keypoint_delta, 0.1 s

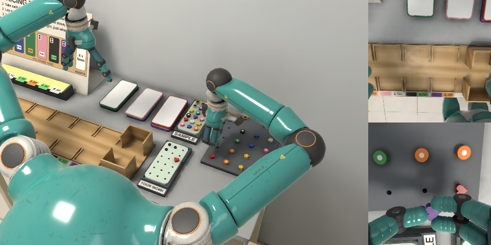R 96 881 844, 1 100 0, -44 0 -90, 3, tips 0 -11 129, 12 9 130, -12 9 130. L -290 682 944, 0 100 0, 90 0 -45, 126, tips 0 75 145, 12 -74 147, -12 -74 147. Base. Camera 928, 0 69 72, 100 0 0

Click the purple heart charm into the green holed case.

R466488483498500496502500504t500501500i500497499m500499499 L500500500 B500500500
